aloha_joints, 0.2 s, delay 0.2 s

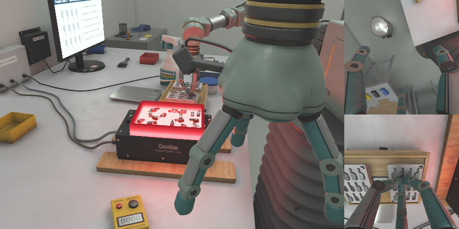R joints 114 67 -122 103 -110 93 134, 446 -411 116, -1 2 -100, 63 78 1, 0, tips 0 -7 147, 7 6 148, -6 3 147. L joints 135 65 -110 105 -117 135 -100, 399 389 327, 0 0 -100, 0 -100 0, 142, tips 0 82 147, 71 -41 147, -71 -41 147. Torso joints 311. Base. Camera 477 626 517, 4 -89 -45, -100 -5 2
[2.363, 1.135, -1.922, 1.826, -2.036, 2.349, -1.754, 1.00, 0.000, 0.082, 0.147, 0.071, -0.041, 0.147, -0.071, -0.041, 0.147, 1.984, 1.161, -2.134, 1.803, -1.913, 1.618, 2.342, 0.00, 0.000, -0.007, 0.147, 0.007, 0.006, 0.148, -0.006, 0.003, 0.147, 0.311, 0.000, 0.000, 0.000]

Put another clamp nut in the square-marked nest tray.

[2.363, 1.135, -1.922, 1.825, -2.036, 2.349, -1.754, 1.00, 0.000, 0.082, 0.147, 0.071, -0.041, 0.147, -0.071, -0.041, 0.147, 1.972, 1.160, -2.133, 1.804, -1.914, 1.606, 2.349, 0.00, 0.000, 0.004, 0.141, -0.009, -0.005, 0.137, 0.008, -0.004, 0.138, 0.311, 0.000, 0.000, 0.000]
